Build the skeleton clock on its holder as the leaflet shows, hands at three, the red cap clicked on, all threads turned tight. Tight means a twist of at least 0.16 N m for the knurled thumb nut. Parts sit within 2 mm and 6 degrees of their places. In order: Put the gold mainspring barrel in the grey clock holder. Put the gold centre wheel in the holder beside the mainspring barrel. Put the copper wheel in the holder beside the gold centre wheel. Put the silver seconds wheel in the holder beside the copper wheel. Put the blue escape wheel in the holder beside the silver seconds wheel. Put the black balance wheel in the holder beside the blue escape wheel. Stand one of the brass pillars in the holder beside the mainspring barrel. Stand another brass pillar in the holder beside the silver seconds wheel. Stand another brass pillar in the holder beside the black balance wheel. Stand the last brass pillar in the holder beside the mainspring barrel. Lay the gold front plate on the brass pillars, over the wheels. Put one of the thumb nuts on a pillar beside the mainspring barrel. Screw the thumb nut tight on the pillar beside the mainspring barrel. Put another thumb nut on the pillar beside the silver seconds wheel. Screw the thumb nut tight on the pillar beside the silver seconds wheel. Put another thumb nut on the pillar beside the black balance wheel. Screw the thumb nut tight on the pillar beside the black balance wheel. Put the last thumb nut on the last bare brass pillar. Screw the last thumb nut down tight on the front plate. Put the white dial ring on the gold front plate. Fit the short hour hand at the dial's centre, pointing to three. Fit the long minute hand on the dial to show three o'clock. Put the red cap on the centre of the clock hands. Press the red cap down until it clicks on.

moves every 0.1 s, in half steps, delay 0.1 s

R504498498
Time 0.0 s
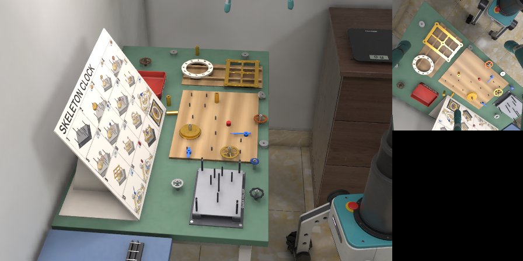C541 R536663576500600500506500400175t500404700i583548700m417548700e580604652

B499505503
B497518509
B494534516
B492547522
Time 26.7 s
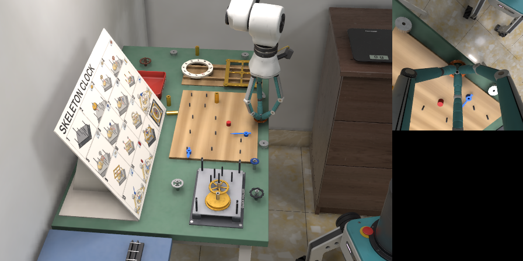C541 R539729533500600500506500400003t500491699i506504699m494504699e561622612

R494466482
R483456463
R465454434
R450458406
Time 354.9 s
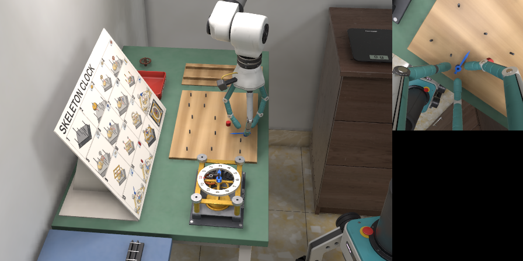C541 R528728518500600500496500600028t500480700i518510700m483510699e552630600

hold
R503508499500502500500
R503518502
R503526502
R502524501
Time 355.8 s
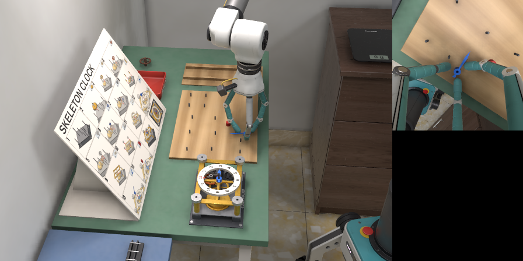C541 R528732518500600500497500600028t500480700i518510700m483510699e552632600

R503498499
hold
Rt500505500i495498500m504498500
Ri495498500
Rt500505500i495498500m504498500
Rt500501500i499499500m501500500
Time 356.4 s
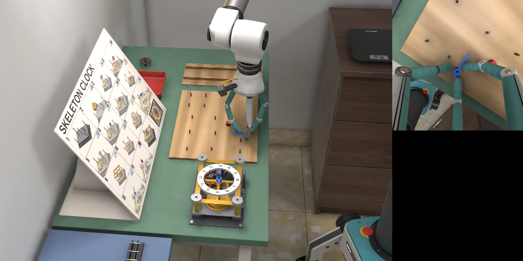C541 R528732519500600500497500600020t500484700i515508700m486508699e552632600

Rt500505498i494496498m506497498
Rt500509497i489493496m511493496
Rt500510497i488493496m512493496
Ri491494496
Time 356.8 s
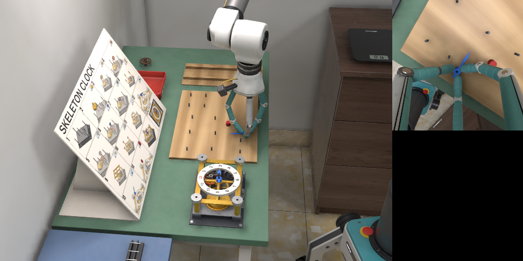C541 R528733519500600500497500600010t500488699i509506698m491506698e552632600

R501492498
R502480497t500508497
R496464483m508494497
R490452463500502500500
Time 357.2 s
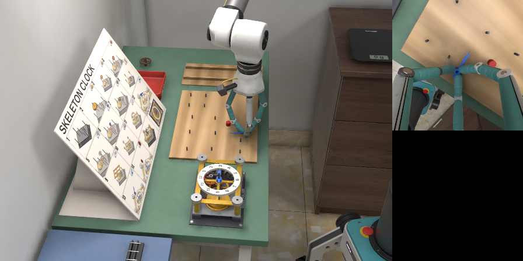C541 R528732519500600500497500600009t500488699i508505698m492506698e552632600

R478446433500504500500e475476442
R465446404502508501500e465472415
R458450381502510501500m509493496
R453454366500510500500
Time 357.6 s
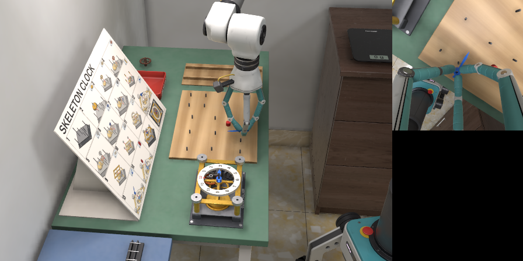C541 R525724510500600500499500600009t500489698i508505698m491506698e548628592

R451458362500510500500
R452458360500510500500
R453460366499510502500
R456460370499508502500
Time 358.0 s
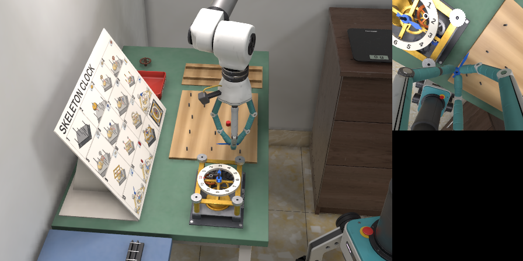C541 R516717488501600501505499600009t500489698i508505698m492506698e542627571

R462466385499508502500
R469472406499506502500
R479486431m508492496
R485500456499504502500
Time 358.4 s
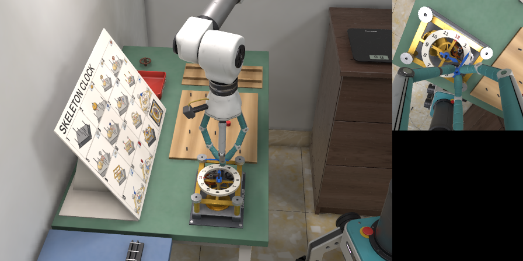C541 R509712469501600501510499600009t500489698i508505698m492506698e541627551

R492508474
hold
hold
hold
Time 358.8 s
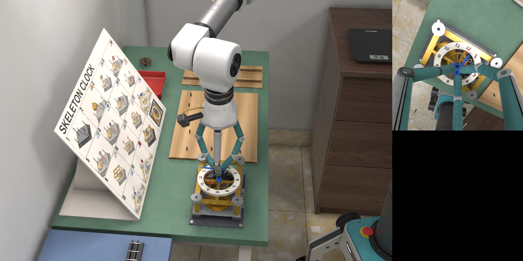C541 R507712463501600500511500599009t500488698i508505698m491505698e541628545

Ri493494497
hold
hold
R503498499499496502500t500506499i497495499m505497498
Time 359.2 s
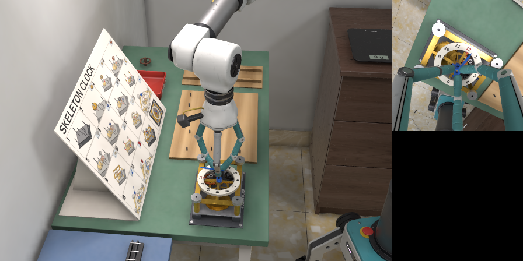C541 R507712463500600500511500599009t500488698i508506698m491505698e541628545

R502500501497494501500
R503500502496490500500
R502502504493488500500m504496498
R503502502493488500500
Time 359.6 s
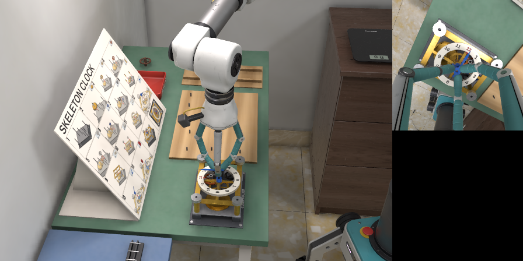C541 R507713463500600499508501600009t500488699i510505699m492506698e541628546

R503502502494490501500
R503502499496494500500
R503506499498496499500
R503510499t500506498m503496499
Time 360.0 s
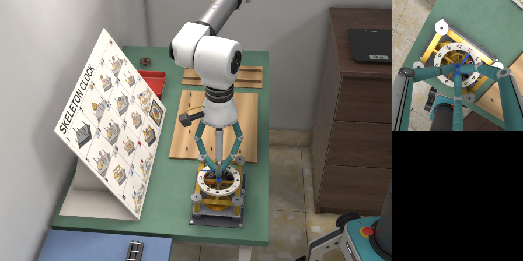C541 R507713464500600495503505600009t500488699i510505699m492506698e540629549

R503514499
R504516498
R504518498
hold
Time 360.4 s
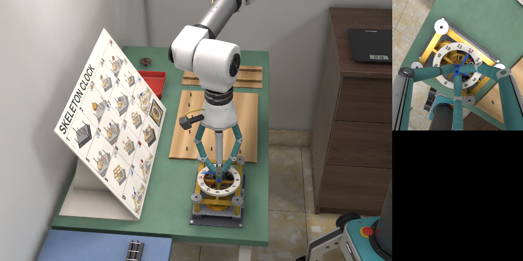C541 R507715464501600495502505600010t500488699i509505699m491506698e540631549

R501506498
hold
hold
hold
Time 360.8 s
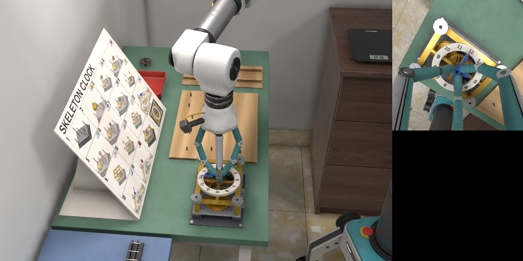C541 R507717464501600495502505600010t500488699i509505699m491506698e540631549

Rt500503499i498498499m502498499
Rt500499500i501500500m501500500
Rm499500500
Rt500498500i502501500m498501500
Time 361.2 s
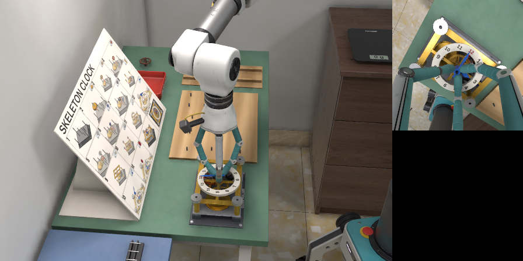C541 R507717464501600495502505600011t500487699i509506699m491506699e540631549

Rt500498500i502501500m498501500
Rt500497500i503501500m497501500
Rt500496500i505502500m495502500
Ri504502500
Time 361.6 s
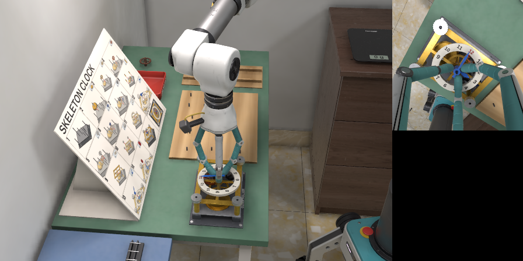C541 R507717464501600495502505600016t500484699i512507699m489508699e540632549

hold
Rm498501500
R503492499m499500500
R503482499m499500501
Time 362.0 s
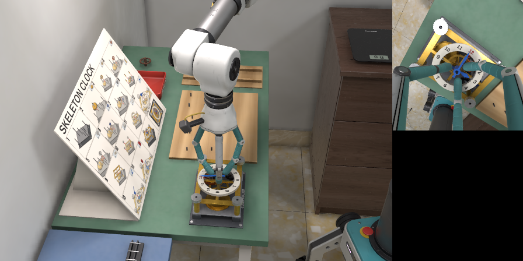C541 R507717463501600495502505600024t500481699i516509699m484510699e540631549

R505468510e502476513
R507458530502498501500i501501500e502472532
R511462563502496501500e502474562
R516480597502494501500e503486591
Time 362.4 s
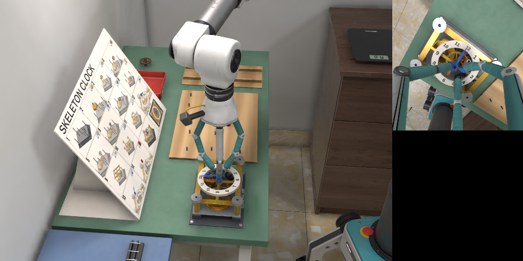C541 R508713466500600495501505600025t500481699i516509699m484510700e540628551

R518504624503494499500e509496616
R522526640503492499500e514506626
R523538646504492500500e522510629
R524544648504492500500e529514628
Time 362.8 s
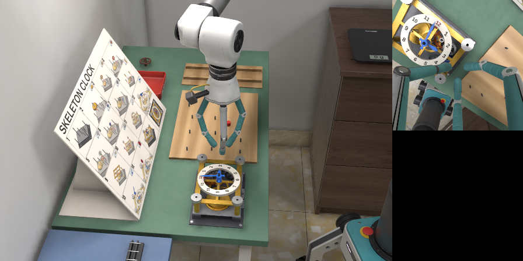C541 R510714486500600496497504600025t500481699i517510699m484510700e542626568

R525544647504492500500
R525544647506492499500
R523542638504492498500
R521538623504492498500
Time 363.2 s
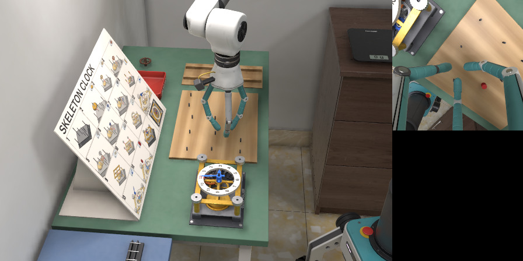C541 R514721511500600498493502600025t500481699i517510699m484510700e547628589

R518532600503494499500
R513522574503494499500
R508512547
hold
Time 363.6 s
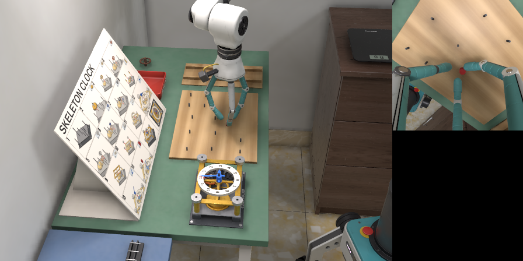C541 R516726527500600499489501599025t500481699i517510699m484510700e554631604

hold
hold
hold
R502510501
R503520502e500504500
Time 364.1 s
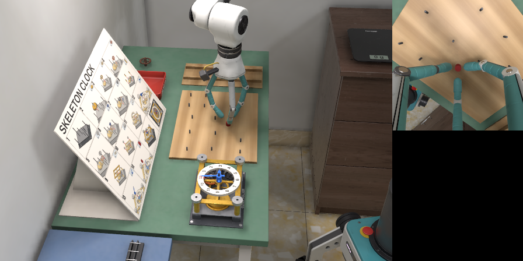C541 R516727529501600500489500599025t500481699i517510699m484510700e555632606

R503528502
R504526500
R503518499
hold
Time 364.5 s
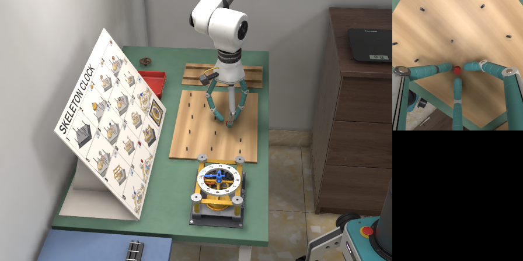C541 R517731530501600500489500599025t500481699i517510699m484510700e555633605

hold
hold
hold
Rt500504500i497498500m505497500
hold
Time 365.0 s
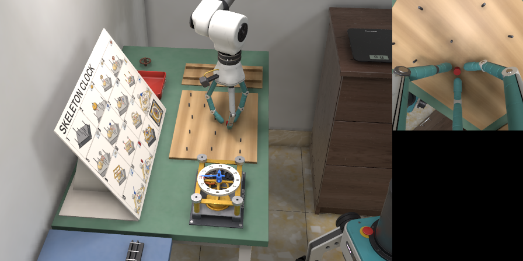C541 R517732530501600500489500599025t500482699i517510699m484509700e555633605

Rt500504500i497498500
Rt500504500i496498500m504498500
Rt500504500
Ri497498500
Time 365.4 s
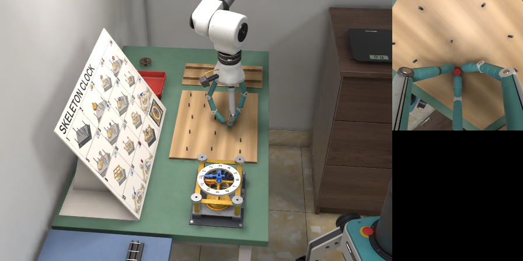C541 R517732530501600500489500599013t500487699i512507699m490506700e555633605

Ri498499499m503498498
Rt500505498i493496497m509495496
Rt500509497i489494496m512493495
Rt500509496i489494496
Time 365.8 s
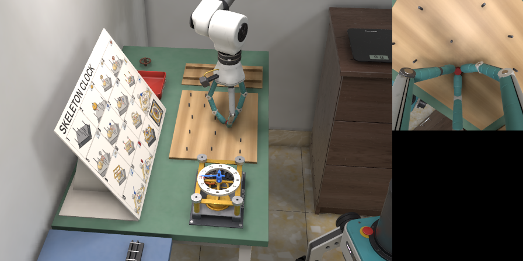C541 R517732530501600500489500599009t500489699i511506699m492505699e555633605

R502490497t500508497m509494496
R501478491
R499466471502502501500i490493496
R495462443502504501500
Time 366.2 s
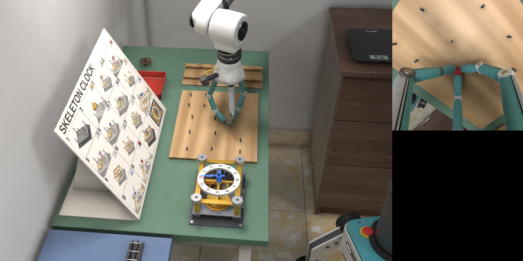C541 R516731529501600500489500599008t500490698i510506699m492505698e555633605

R491458408502506501500
R485458378500508500500
R484456359500510500500
R481454348499510502500e452486372
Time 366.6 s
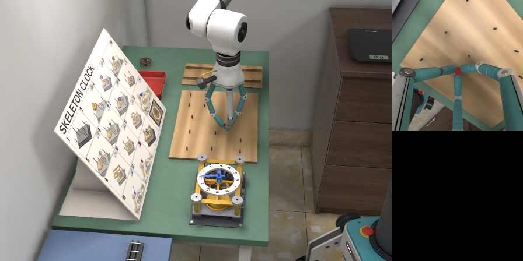C541 R514724515500600501492499600008t500490698i510506699m492505698e550630596

R480454345499510502500e460482367
R481452343499510502500
R482454346499510502500
R485456352499510502500
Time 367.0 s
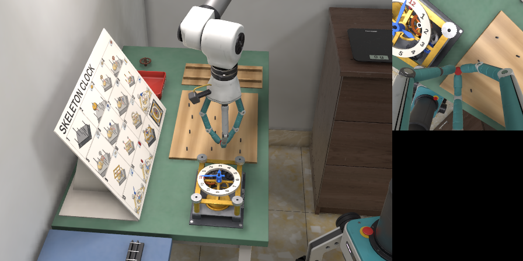C541 R511717490500600500498500600008t500490698i510506699m492505698e543628574

R485462368499510502500
R488468389499508502500
R492480418499506502500
R496498446
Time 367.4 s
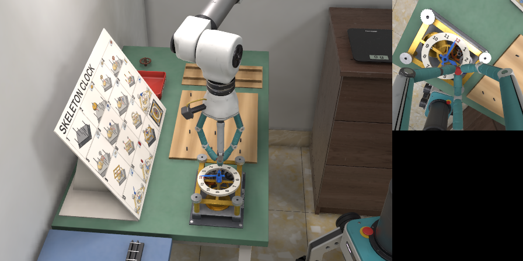C541 R508711469500600500503500600008t500490698i510506699m492505698e541627552

R498506468
R499508486
hold
hold
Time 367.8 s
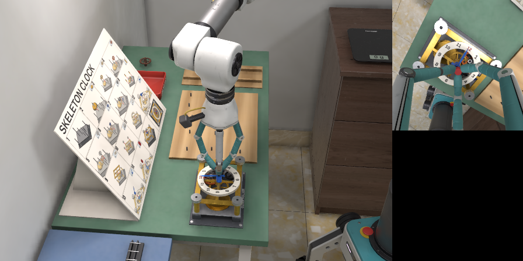C541 R507712463500600500504500600008t500490698i510506699m492505698e541628545

hold
R503498499499500502500
R506500499496500502500
R506500499495500504500i489493496m508493497
R506502499495500504500
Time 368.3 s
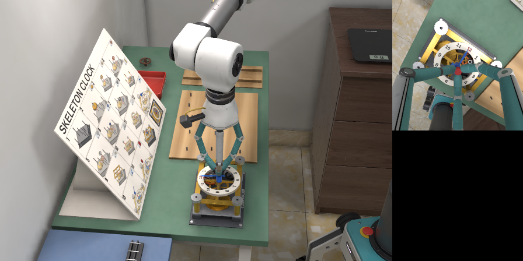C541 R507712463499600499504501600008t500490698i510506699m492505698e541628546

R504504498
R504506498
R503510499
R503510499i491492495m510494496
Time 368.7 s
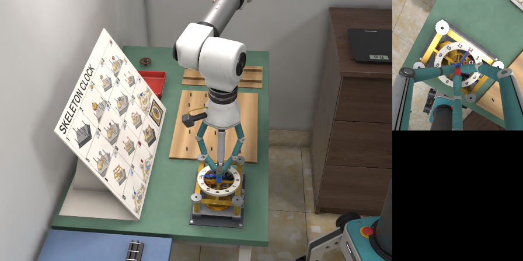C541 R508713463498600497504503600008t500490699i510506699m492504699e541628548

hold
hold
hold
hold
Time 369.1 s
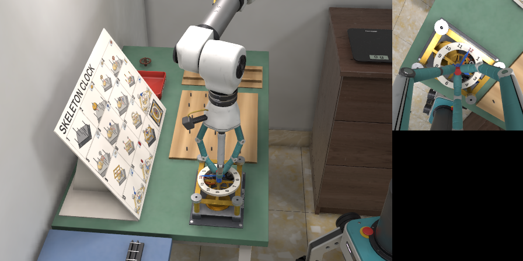C541 R508715463498600497504503600008t500489699i510505698m492505699e541629548

Rt500504498i495496498m505497498
Rt500501500i499500500m500500501
Rt500499500i501500500m499500500
Rt500498500i501501500m498501500
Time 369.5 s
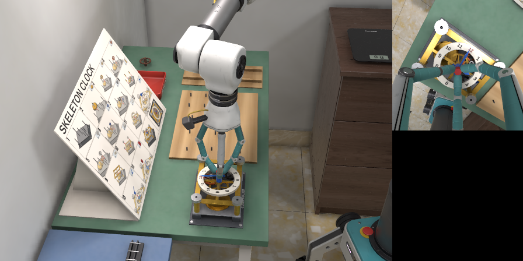C541 R508715463498600497504503600010t500489699i511506698m491505700e541629548

Rt500498500i502501500m498501499
Rt500497500i502501500m498501500
Rt500494500i505503500m493504500
hold
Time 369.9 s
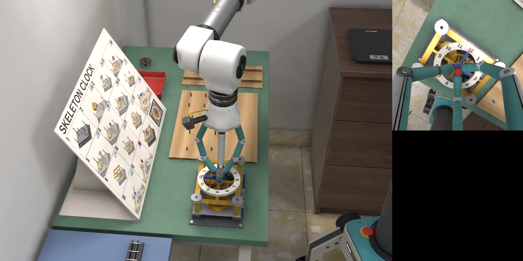C541 R508715463498600497504503600016t500485699i513507698m489506699e541629548

Rt500496501i503502501
Rt500498501m498501500
R501494498i501501501
R501484498504500498500
R501478503505500496500
